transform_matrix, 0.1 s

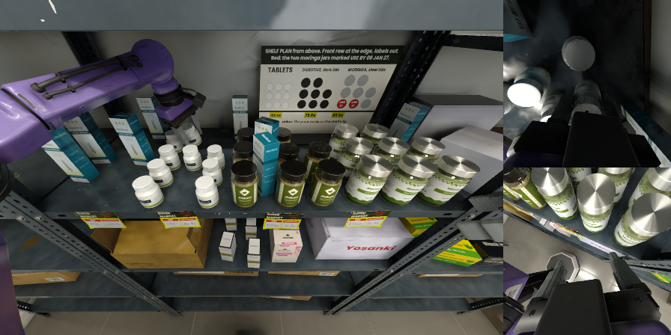R 306 -394 1299, 43 31 -85, 58 -82 0, 82. L 613 192 1285, 21 -11 -97, 83 -51 23, 47. Base. Head 0 40. Camera 136 -1 1552, 77 0 -64, 0 -100 0
right matrix: 0.692 0.578 0.432 0.306 0.490 -0.816 0.307 -0.394 0.530 -0.001 -0.848 1.299; gripper: 0.082
left matrix: 0.525 0.826 0.206 0.613 0.851 -0.513 -0.113 0.192 0.013 0.234 -0.972 1.285; gripper: 0.047
base: 0.000 0.000 0.000
head: 0.000 0.698

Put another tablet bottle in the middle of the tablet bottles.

right matrix: 0.692 0.578 0.433 0.305 0.490 -0.816 0.306 -0.394 0.530 0.001 -0.848 1.300
left matrix: 0.556 0.710 0.432 0.589 0.831 -0.495 -0.256 0.201 0.032 0.501 -0.865 1.312; gripper: 0.043
